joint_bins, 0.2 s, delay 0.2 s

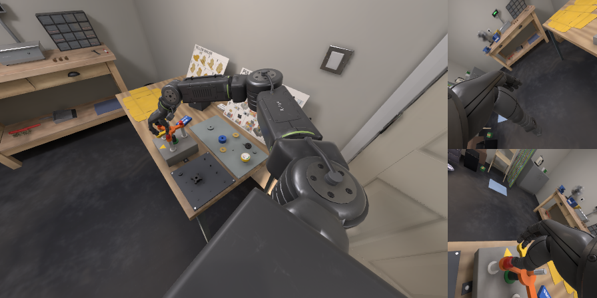R joints 92 51 -102 83 100 -44 -12, 615 -233 165, 0 0 -100, 77 64 0, 28, tips 12 19 104, 20 60 105, 6 60 105, -8 34 55, -18 33 50. L joints 136 54 -119 118 84 -68 64, 500 202 343, 0 0 -100, -100 0 0, 81, tips 13 10 103, 18 -89 104, 3 -90 105, -11 -90 102, -24 -88 86. Torso joints 733. Base. Head -48 49. Camera 104 -58 593, 44 -49 -75, -74 -67 0

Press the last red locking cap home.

126 127 129 125 129 129 126 90 128 128 128 128 128 128 128 128 128 128 128 128 128 128 128 127 127 128 126 128 128 127 255 128 128 128 128 128 128 128 128 128 128 128 128 128 128 128 128 128 128 128 128 128
